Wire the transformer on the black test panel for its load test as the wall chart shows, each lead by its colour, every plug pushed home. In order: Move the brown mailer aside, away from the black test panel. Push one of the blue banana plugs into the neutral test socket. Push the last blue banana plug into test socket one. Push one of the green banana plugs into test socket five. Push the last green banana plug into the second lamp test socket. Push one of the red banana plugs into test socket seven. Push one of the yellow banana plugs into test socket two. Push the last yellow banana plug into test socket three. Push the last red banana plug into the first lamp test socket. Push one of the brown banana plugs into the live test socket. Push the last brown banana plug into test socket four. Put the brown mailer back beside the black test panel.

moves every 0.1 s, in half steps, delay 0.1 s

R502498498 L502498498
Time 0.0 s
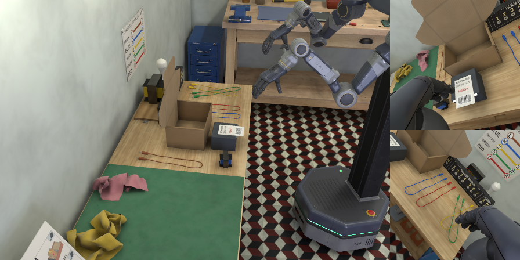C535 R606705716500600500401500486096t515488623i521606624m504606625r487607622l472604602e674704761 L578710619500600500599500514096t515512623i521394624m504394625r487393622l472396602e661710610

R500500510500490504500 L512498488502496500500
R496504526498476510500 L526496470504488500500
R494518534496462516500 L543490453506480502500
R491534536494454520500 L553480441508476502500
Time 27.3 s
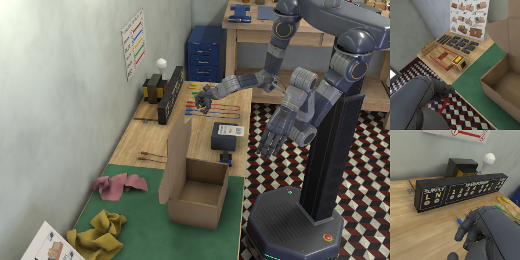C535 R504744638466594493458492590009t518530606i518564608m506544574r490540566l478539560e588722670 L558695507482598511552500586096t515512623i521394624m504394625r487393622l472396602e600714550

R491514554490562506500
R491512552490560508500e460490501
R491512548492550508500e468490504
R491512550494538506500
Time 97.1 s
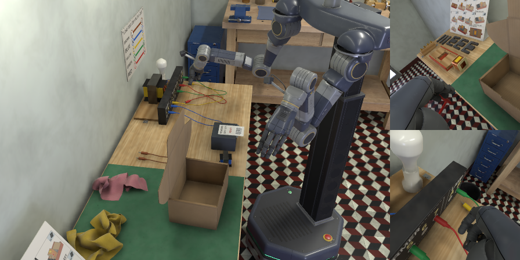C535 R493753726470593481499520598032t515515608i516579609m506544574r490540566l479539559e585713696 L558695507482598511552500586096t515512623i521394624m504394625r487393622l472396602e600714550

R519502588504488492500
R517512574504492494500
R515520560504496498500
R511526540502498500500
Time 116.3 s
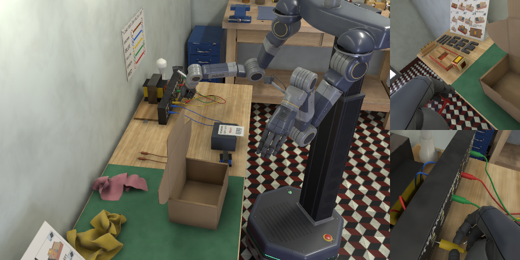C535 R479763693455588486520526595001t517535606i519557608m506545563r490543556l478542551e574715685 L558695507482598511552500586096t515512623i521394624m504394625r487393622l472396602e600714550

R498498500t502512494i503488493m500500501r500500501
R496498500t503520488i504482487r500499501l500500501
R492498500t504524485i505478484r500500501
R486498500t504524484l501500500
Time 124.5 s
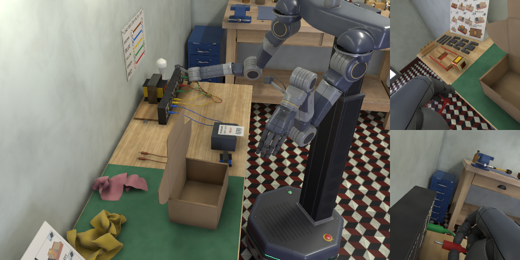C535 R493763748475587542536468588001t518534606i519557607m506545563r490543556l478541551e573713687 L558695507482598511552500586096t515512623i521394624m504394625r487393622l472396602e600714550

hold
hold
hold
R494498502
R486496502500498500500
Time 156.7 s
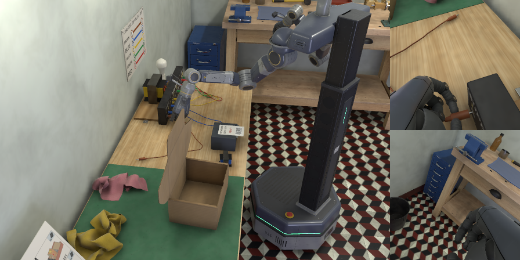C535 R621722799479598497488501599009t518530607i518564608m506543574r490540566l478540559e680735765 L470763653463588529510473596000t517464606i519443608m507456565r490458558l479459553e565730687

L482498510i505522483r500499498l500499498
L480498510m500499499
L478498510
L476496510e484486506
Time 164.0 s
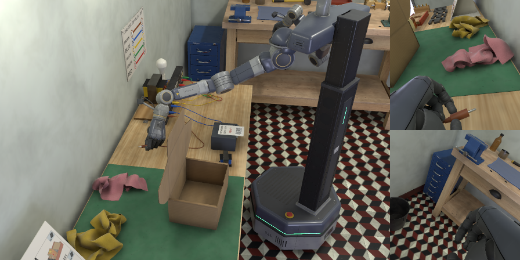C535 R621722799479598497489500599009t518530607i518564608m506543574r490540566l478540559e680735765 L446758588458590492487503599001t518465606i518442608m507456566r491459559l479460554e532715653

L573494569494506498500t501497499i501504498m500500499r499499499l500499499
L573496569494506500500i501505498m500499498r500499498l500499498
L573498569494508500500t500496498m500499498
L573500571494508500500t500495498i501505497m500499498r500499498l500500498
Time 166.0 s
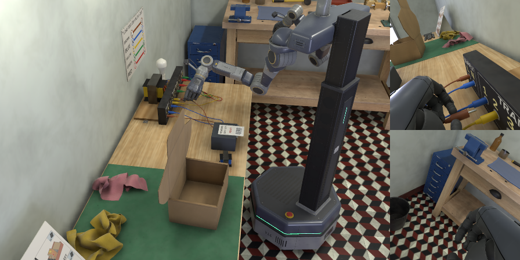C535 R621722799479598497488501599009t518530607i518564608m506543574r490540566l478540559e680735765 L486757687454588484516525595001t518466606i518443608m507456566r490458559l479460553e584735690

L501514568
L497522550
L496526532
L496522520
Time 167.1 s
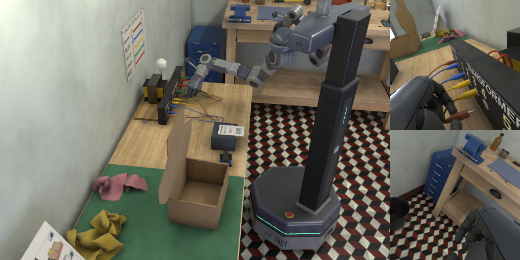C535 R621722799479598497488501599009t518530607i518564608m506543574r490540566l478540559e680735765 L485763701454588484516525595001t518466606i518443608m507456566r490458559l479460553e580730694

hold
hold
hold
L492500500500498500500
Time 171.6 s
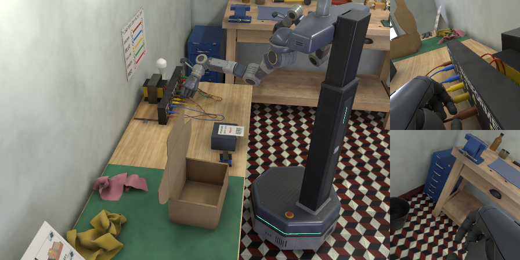C535 R621722799479598497488501599009t518530607i518564608m506543574r490540566l478540559e680735765 L481763700455588483514526596000t518465607i519443608m506457574r490460566l479461560e576727695

Lt500501499i500501499
Lt501492496i502506495m500500498r500500498l500500498
Lt501485493i502511492m500500497r500500497l500500497
Lt502483491i503514490l501500497
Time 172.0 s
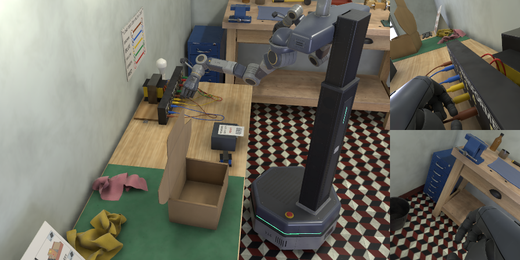C535 R621722799479598497488501599009t518530607i518564608m506543574r490540566l478540559e680735765 L481763700455588483514525596000t518464605i520447606m506457573r490460565l479461559e576727695

L500498498i502514491m500500497r500500497l501499497
L492496502t502489494i502511494m500500497r500500497
L484496504t501493497i501507497m500500497l500500498
L478496508t502492496i502508496m500500497r500500497l500500498
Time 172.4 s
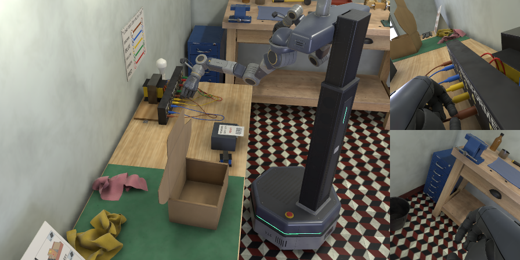C535 R621722799479598497488501599009t518530607i518564608m506543574r490540566l478540559e680735765 L480764700455588483513526596000t517463605i519447607m506456569r490460561l479460556e574726696

L472496510t502491496i502510495m500500497l500500498
L466496512t502489494i502512493m500500497r500499497l500499498
L458492515t501487493i500513492m500500497l500499498
Lt502486492i502515491r500499498l500499498
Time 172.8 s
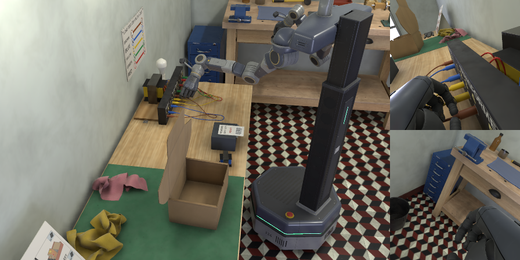C535 R622722799478598497488500599009t518530607i518564608m506543574r490540566l478540559e680735765 L481764701456588482512526596000t517462605i520447607m506456566r490460559l478460553e572725696

L462494511t503486492i503516491m500499498r500499499
Lr500499499l500499499
Lr500499499
hold
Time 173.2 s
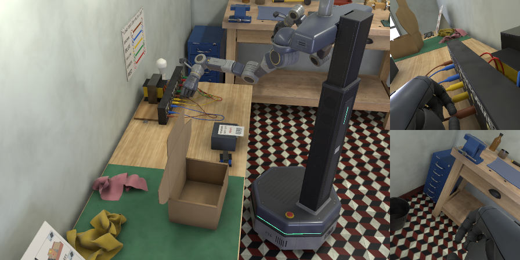C535 R622722799478598497488500599009t518530607i518564608m506543574r490540566l478540559e680735765 L480764701456588482512526596000t517461605i519446606m506456563r490459557l478459552e572725696

hold
L482496504t503488493i503514492r500499500
L498496496t502496497i501505497m500499503r500500503l500501501
L502498494t501505502i499494500m500501509r500502508l500501504
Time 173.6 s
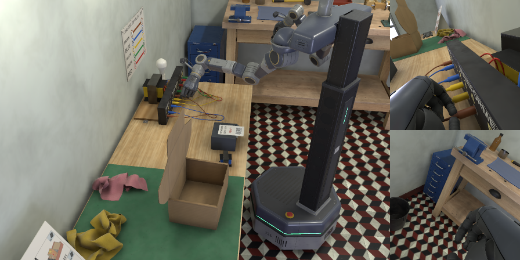C535 R621722799479598497488500599009t518530607i518564608m506543574r490540566l478540559e680735765 L480764701454587483514525596000t517462605i519446607m506455564r490458557l478458551e575727695

Lt501508502i499490501m500500507l501502505
Lt500509502i498489502m500500504r500500504
R502496492502498500500 L504492496t500506501m500500502r500500502
R484498482504486500500 L512474494t500502500i500498500m500500502r500500502l500500502
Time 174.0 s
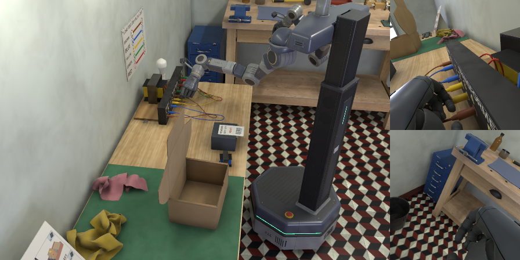C535 R621722799479598497488501599009t518530607i518564608m506543574r490540566l478540559e680735765 L480763700455587483514526596009t517470607i518436608m506456571r490459564l479460556e575728695

R466500468506472498500 L518454490500502500500m500500502
R451500453510460498500 L526438480502512498500i500501500m500500502l500500502
R441498445514450498500 L534428471502522496500e554526489
R437498439514446500500 L541424461504534492500l500500501
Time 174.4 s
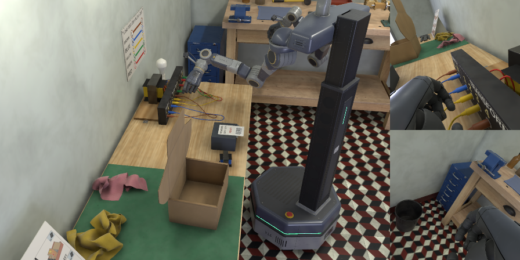C535 R613723792481598498465495594009t518530607i518564608m506543574r490540566l478540559e679736764 L485753698455588487520524595010t517471607i518435608m506456573r490460566l478460558e581730695

R435498437514444502500 L545420455504544490500m500500501
R433498437514444504500e494502496 L545418449504548490500
R431500437514442506500e494500500 L543418445504550490500l501501501
R431500437512442508500e490502500 L539420437502550490500
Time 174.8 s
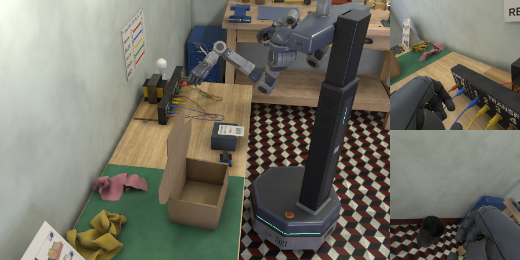C535 R598722778480598501430485569009t518530607i518564608m506543574r490540566l478540559e677736763 L495735689460591505552518584010t517471607i518435608m506456574r490460566l478460559e592737689

R431500437512442508500e486502500 L537424431500550490500
R431498437512442510500e484498502 L535428427500550488500
R431500437510442512500e482496504 L535430425498550488500
R431500437508442514500e480494508 L535430425496552488500
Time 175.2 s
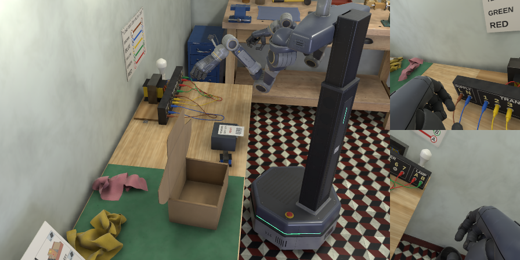C535 R583722765474596499408475531009t518530607i518564608m506543574r490540566l478540559e674736764 L504719675472594520581512558010t517471607i518435608m506456574r490460566l479461560e589735691

R431500439508444514500 L535430427496552490500e383396556
R437498443506448514500 L533436432496548490500e381370550
R443498447504452512500 L531442440494542492500e392358530
R447498451502456512500 L527446444494540492500e412340521
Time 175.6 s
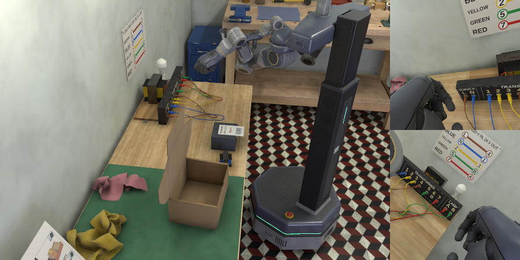C535 R566723750466594490407465486009t518530607i518564608m506543574r490540566l478540559e666733768 L512703659489596525597506522010t517471607i518435608m506456574r490460566l479461560e560706703

R451500455500458512500 L527448446494538492500e436320509
R455498457500460512500e482492506 L527450450494538494500e458322493
R461498461500466510500e462488505 L525456454494534496500e474352480
R466498468500472508500e462490505 L521464462494526496500e486392476
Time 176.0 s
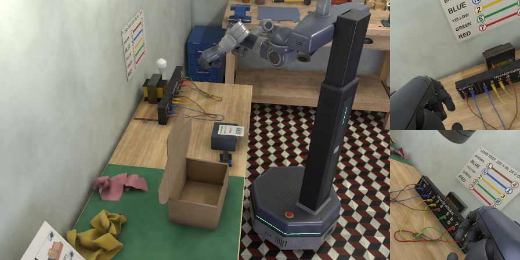C535 R557722741463591481418458462009t518530607i518564608m506543574r490540566l478540559e661730769 L517694649499597524600502497010t517471607i518435608m506456574r490460566l479461560e550676703

R480500482500484506500 L512478478496514498500e496446486
R494498496 L504490494498506500500e502482496
hold
R504498500500500500500
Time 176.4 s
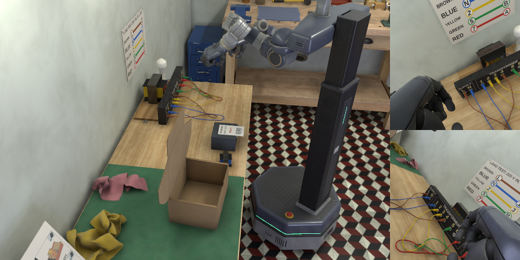C535 R553722737462590477423456454009t518530607i518564608m506543574r490540566l478540559e655729770 L519690645503598522599500487010t517471607i518435608m506456574r490460566l479461560e548661699

hold
hold
R504500500
R504502500
hold
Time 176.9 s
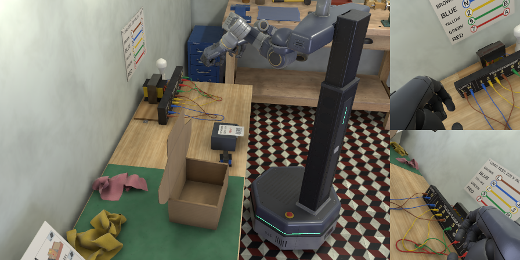C535 R553723738463590477423456453009t518530607i518564608m506543574r490540566l478540559e656729770 L519690645503598521599500488010t517471607i518435608m506456574r490460566l479461560e548661699

hold
hold
B498502504
B494509516
B487519532
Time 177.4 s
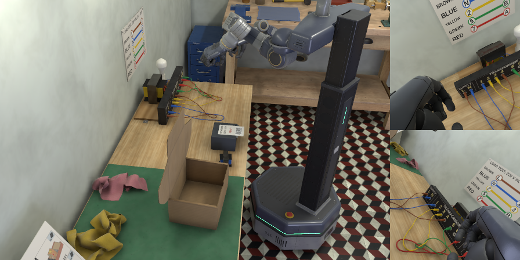C535 R553723737463590477423456453009t518530607i518564608m506543574r490540566l478540559e655729770 L520690645502598521599500488010t517471607i518435608m506456574r490460566l479461560e548661698

B480528547
B475534558
B472537565
R504498498 B471538567
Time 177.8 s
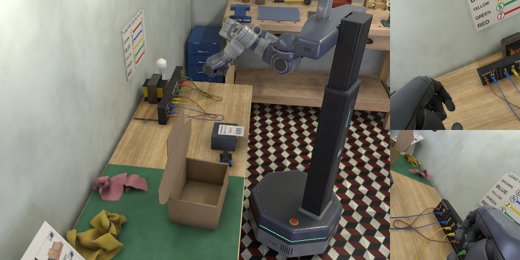C535 R542723711466590472430456443009t518530607i518564608m506543574r490540566l478540559e640729756 L522690615500598521600500501010t517471607i518435608m506456574r490460566l479461560e542661671

B473536564
B476531556
B481524544
B488516529
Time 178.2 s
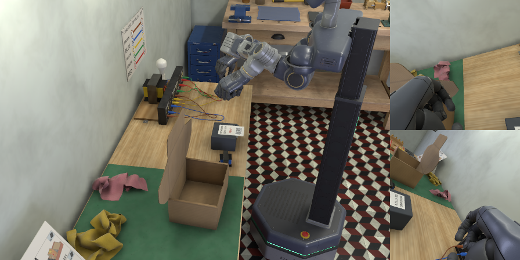C535 R534723665473590466444457430009t518530607i518564608m506543574r490540566l478540559e618729730 L533690567495598522598500522010t517471607i518435608m506456574r490460566l479461560e543661625

B496507514
B500506510
B502515521
B503527538
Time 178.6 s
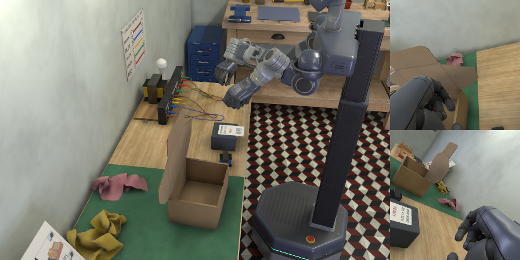C535 R532723657474590464447456427009t518530607i518564608m506543574r490540566l478540559e612729723 L537690559494598520596500527010t517471607i518435608m506456574r490460566l479461560e542661616

B503537553
B502544562
L502502490 B502548566
B502547565
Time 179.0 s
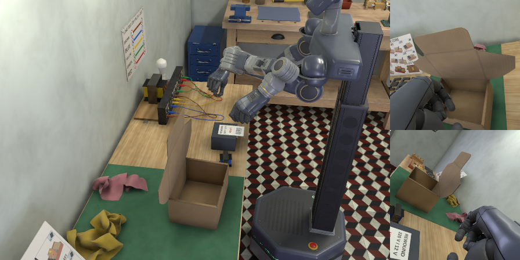C535 R522723620481590461460456419009t518530607i518564608m506543574r490540566l478540559e588729699 L543691524491598520590500543010t517471607i518435608m506456574r490460566l479461560e538661579

B502542560
B502534551
B502525538
B501514521
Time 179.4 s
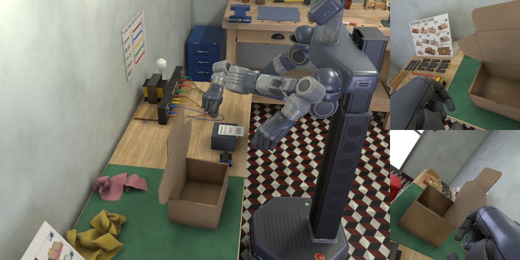C535 R518723585487590459473457414009t518530607i518564608m506543574r490540566l478540559e573729678 L554691494488598518582500557010t517471607i518435608m506456574r490460566l479461560e540661554

hold
hold
hold
hold
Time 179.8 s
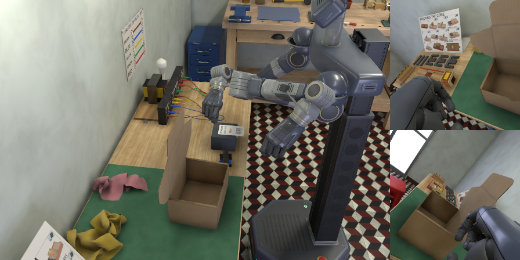C535 R518723579489590458477456413009t518530607i518564608m506543574r490540566l478540559e570729673 L557690489487598517580500559010t517471607i518435608m506456574r490460566l479461560e541661547

hold
hold
hold
hold
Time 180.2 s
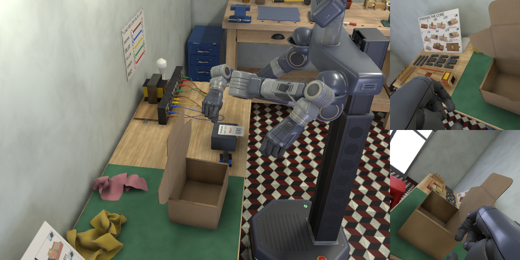C535 R518723578489590458477456413009t518530607i518564608m506543574r490540566l478540559e570729673 L557690488487598517580500560010t517471607i518435608m506456574r490460566l479461560e541661547

hold
hold
Ri500501502
Rt501494508i499508510m500500508r500500503l501499501
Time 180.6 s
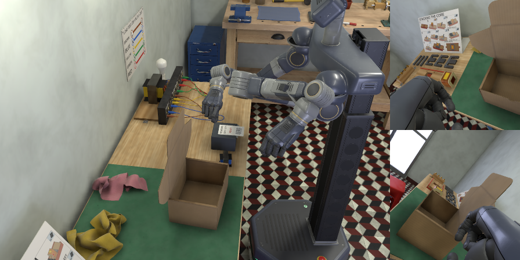C535 R518723578489590458477456413009t518530607i518564608m506543574r490540566l478540559e570729673 L557690488487598517580500560010t517471607i518435608m506456574r490460566l479461560e541661547

Rt501480517i500523517m498512533r499499521l502495511
Rt501467516i501531514m498541547r497522548l500507536
Rt499468508i504531505m498555539r497557551l495538547
Rt497477500m500547518r498561533l490565531
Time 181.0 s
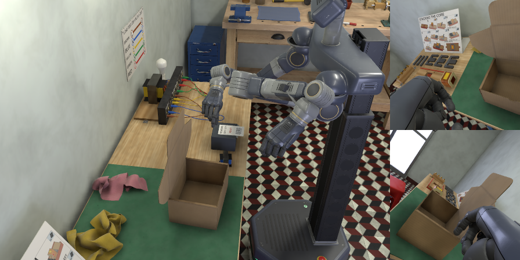C535 R518723578489590458477456413045t519511623i517587625m504554607r489540590l480535574e570729673 L557690488487598517580500560010t517471607i518435608m506456574r490460566l479461560e541661547

Rm500528503r500546508l494552510
Ri501502500m500513500r501517498l498529495
Rt499498500i501501500r500508498l501511495
hold
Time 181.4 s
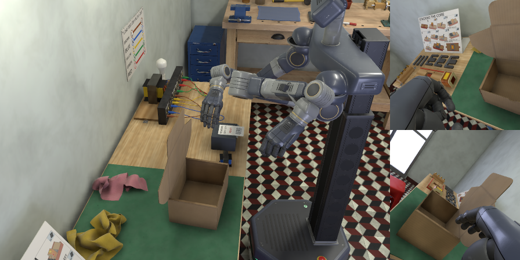C535 R518723578489590458477456413096t516488623i521606624m504605625r488603622l472599605e570729673 L557690488487598517580500560010t517471607i518435608m506456574r490460566l479461560e541661547

Rr500503500l500504498
R502500498t500508501i500497501m500496500r500496500l500499500
R498502484t500512501i500488501m500488500r500487500l500492504
R492506466t500513501m500488500
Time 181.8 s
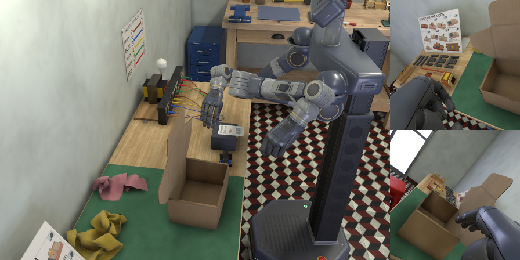C535 R518723578489590458477456413096t515489623i521605624m504606625r488606621l472603603e570729672 L557690488487598517580500560010t517471607i518435608m506456574r490460566l479461560e541661547

R485510450t500513500i500488500m500488500r500488500
R481512438500498500500t500513500i500489500m500488500r500487500l500493503
R481512432t500513500i500488500m500488500r500487500l500486503
R481512430t500513500i500489500m500488500r500488500l500482502
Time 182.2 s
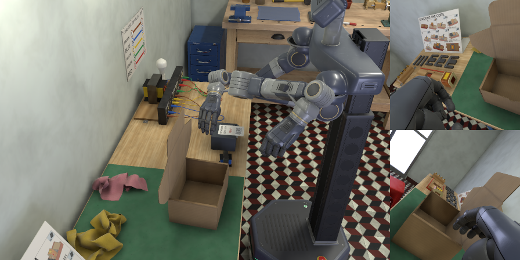C535 R515725568489590458477457413068t515506624i521589626m504590625r488589621l472595607e565727666 L557690488487598517580500560010t517471607i518435608m506456574r490460566l479461560e541661547

R481512430t500505500i500489500m500489500r500495500
R481514432t500503500i500495500m500495500r500495500l500496500e473480456
R483522436t500502500i500496500m500496500r500496500l500499500e479482458
R485532442t500499500i500499500m500499500r500497500
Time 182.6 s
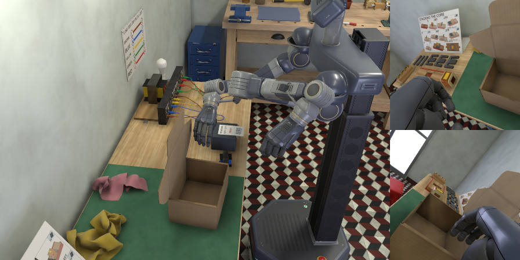C535 R510728552490590458477457413045t515517624i521576626m504576625r488578621l472577609e558723656 L557690488487598517580500560010t517471607i518435608m506456574r490460566l479461560e541661547

R489548456t500506499i500494499m500497499
R494562476t500502500i500499500m500499500
R500562490t500508499i500496499m500498500
R502552498t500499500i500502500m500500501
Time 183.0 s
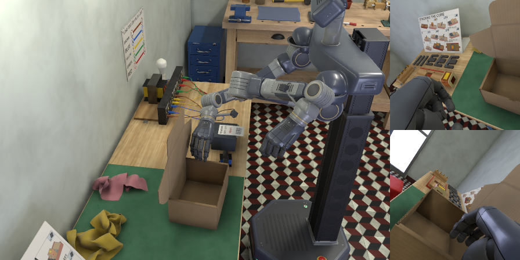C535 R507739542489590458477457413038t515520624i521572625m504574625r488575621l472577609e558724649 L557690488487598517580500560010t517471607i518435608m506456574r490460566l479461560e541661547

R502538500
R502526502m500501500
R502514502
hold
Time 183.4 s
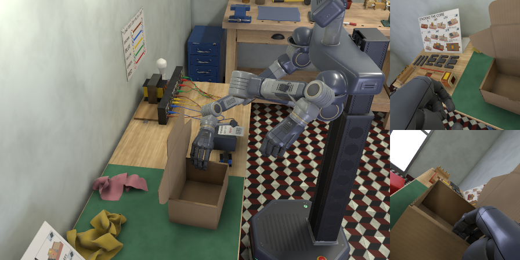C535 R507748541489590458477456413039t515520624i521574625m504574625r488575621l472577609e561728648 L557690488487598517580500560010t517471607i518435608m506456574r490460566l479461560e541661547

hold
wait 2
R502496502
hold
R502496502
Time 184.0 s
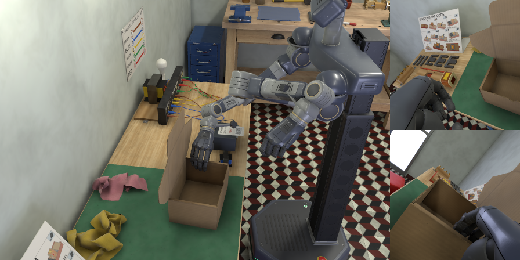C535 R507748541489590458477456413040t515519624i521574625m504575625r488575621l472577609e561728648 L557690488487598517580500560010t517471607i518435608m506456574r490460566l479461560e541661547

hold
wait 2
Rt500504500i500496500m500495500r500495500l500495500
hold
Rt500504500i500496500m500495500r500495500l500495500
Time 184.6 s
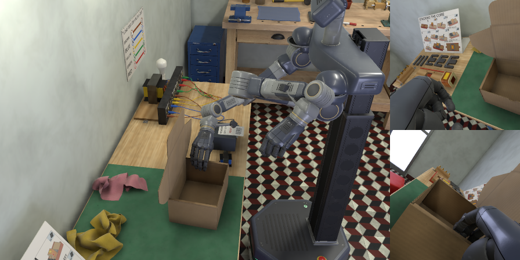C535 R507748541489590458477456413034t515522624i521571625m504571625r488572621l472573609e561728648 L557690488487598517580500560010t517471607i518435608m506456574r490460566l479461560e541661547

Rt500503500i500496500m500495500r500495500l500495500
Rt500503500i500496500m500495500r500495500l500495500
Ri500496500m500495500r500495500l500495500
Rt500503500i500496500m500495500r500495500l500495500
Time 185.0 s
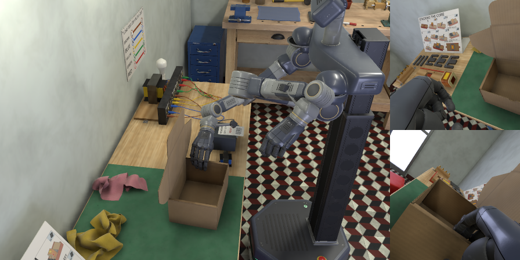C535 R507748541489590458477456413026t515525624i521567625m504566625r488566621l472568609e561728648 L557690488487598517580500560010t517471607i518435608m506456574r490460566l479461560e541661547

Rt500503500i500496500m500495500r500495500l501495500
Rt500503500i500496500m500495500r500495500l501495500
Rt500503500i500496500m500495500r500495500l500495500
Rt499504500i500496500m500495500r500495500l500495500
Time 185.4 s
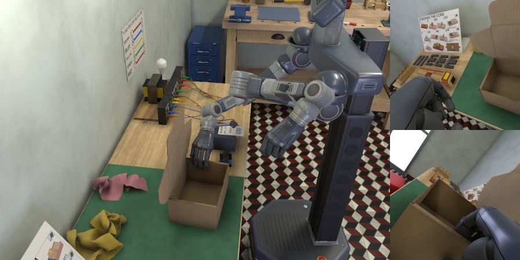C535 R507748541489590458477456413018t516528624i521562625m504560625r488560622l473562609e561728648 L557690488487598517580500560010t517471607i518435608m506456574r490460566l479461560e541661547

Ri500496500m500495500r500495500l500501500
Rt500499500i500496500m500495500r500495500
Ri500496500m500495500r500495500
Ri500495500m500499499r500500499
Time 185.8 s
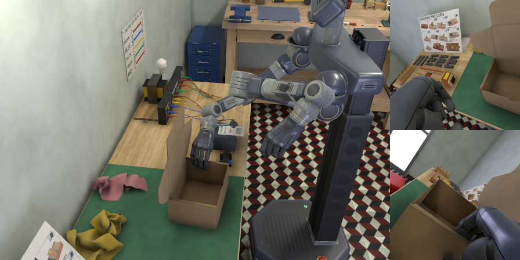C535 R507748541489590458477456413012t515528624i521557625m504554626r487555622l473562609e561728648 L557690488487598517580500560010t517471607i518435608m506456574r490460566l479461560e541661547

Ri500495500
Ri500495500r500502500
Rt500507499i500498499m500497500r501500500l500499500
Rt501514497i499495497m500496499r500499500
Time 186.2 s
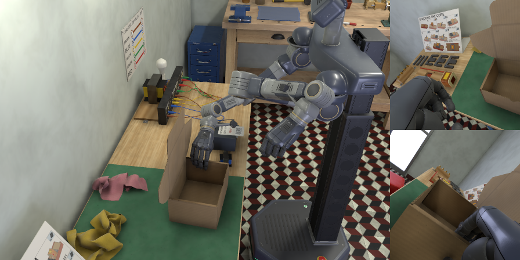C535 R507748541489590458477456413011t515528624i521553626m504553625r488556622l473563609e561727648 L557690488487598517580500560010t517471607i518435608m506456574r490460566l479461560e541661547

Rt502521494i499492496m500494498r500498499
R502492502l500499500
R498478504i500491497m501493497r500498499
R494462506l500499500
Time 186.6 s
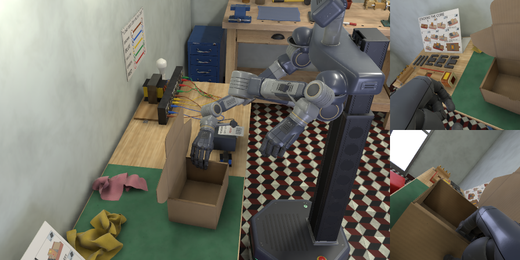C535 R507747541489590458477457413007t516531624i521553625m504553625r487555621l473561609e560727648 L557690488487598517580500560010t517471607i518435608m506456574r490460566l479461560e541661547

R492450508i499490496l500499500e480478506
R492446508t501518494e478474506
R494452506
R498464504
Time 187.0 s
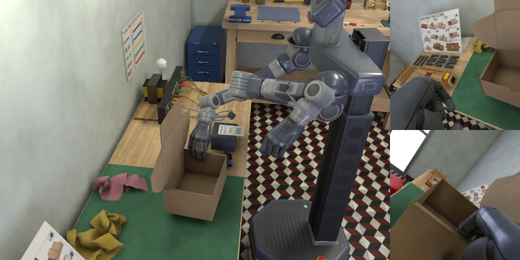C535 R505738543489590458477457413006t516531624i520553625m505552625r487554621l473560609e557723649 L557690488487598517580500560010t517471607i518435608m506456574r490460566l479461560e541661547

R500482502
R502494502
hold
R502498502498500502500
